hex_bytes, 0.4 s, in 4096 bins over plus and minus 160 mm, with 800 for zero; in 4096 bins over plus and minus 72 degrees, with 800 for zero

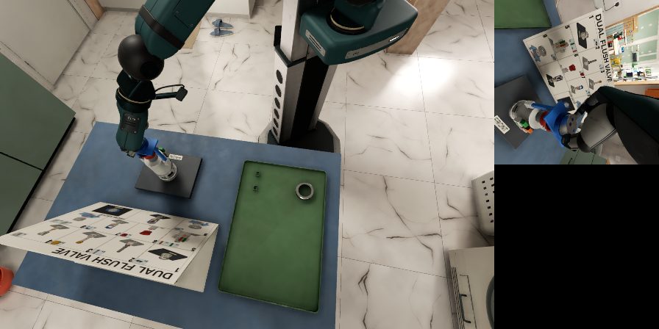R -321 488 287, -47 84 28, -23 19 -95, 22, tips 15 21 125, 15 71 126, 6 44 69. Base. Camera 1582, -7 91 40, 100 7 0

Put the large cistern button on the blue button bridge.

80D81C817800800800EE0800800800800800800800800800800800800
